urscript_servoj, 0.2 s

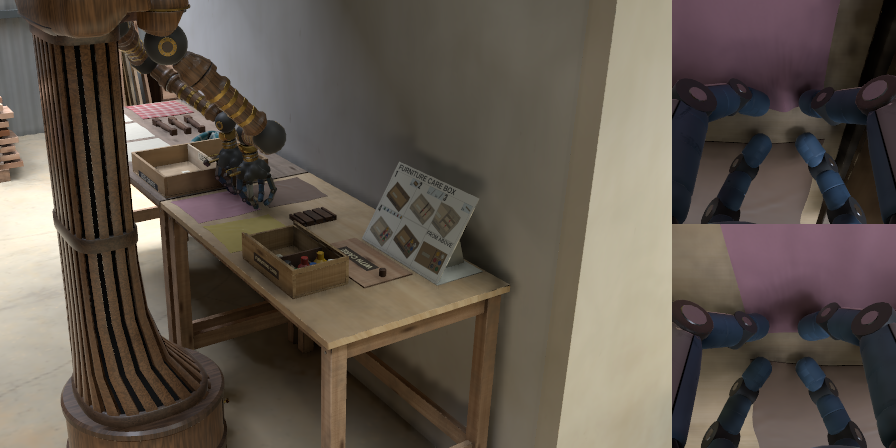R joints 18 45 -101 87 37 -78 34, 547 90 871, 14 0 -99, 70 71 10, 41, tips 0 -31 177, 30 0 176, 0 30 176, -30 0 176. L joints 60 65 -129 103 44 -60 20, 547 271 870, 14 0 -99, -70 70 -10, 43, tips 0 31 177, 30 0 176, 0 -31 176, -29 0 176. Torso joints 598. Base. Camera -839 -2602 2045, 50 77 -39, 84 -54 1
servoj([0.3106, 0.7923, -1.7708, 1.5149, 0.6437, -1.3584, 0.5979]) # right
rq_move(201) # right
set_thumb([0.000, -0.031, 0.177]) # right
set_index([0.030, 0.000, 0.176]) # right
set_middle([0.000, 0.030, 0.176]) # right
set_ring([-0.030, 0.000, 0.176]) # right
servoj([1.0530, 1.1297, -2.2448, 1.8037, 0.7684, -1.0406, 0.3573]) # left
rq_move(200) # left
set_thumb([0.000, 0.031, 0.177]) # left
set_index([0.030, 0.000, 0.176]) # left
set_middle([0.000, -0.031, 0.176]) # left
set_ring([-0.029, 0.000, 0.176]) # left
set_torso([0.598])
set_base([0.000, 0.000, 0.0000])

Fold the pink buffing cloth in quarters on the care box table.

servoj([0.3070, 0.7897, -1.7706, 1.5140, 0.6406, -1.3582, 0.6011]) # right
rq_move(203) # right
set_thumb([0.000, -0.030, 0.177]) # right
set_index([0.030, 0.000, 0.177]) # right
set_middle([0.000, 0.030, 0.177]) # right
set_ring([-0.029, 0.000, 0.176]) # right
servoj([1.0546, 1.1248, -2.2475, 1.8075, 0.7598, -1.0420, 0.3635]) # left
rq_move(202) # left
set_index([0.028, 0.000, 0.176]) # left
set_middle([0.000, -0.029, 0.176]) # left
set_ring([-0.027, 0.000, 0.176]) # left
set_base([0.000, 0.000, 0.0002])
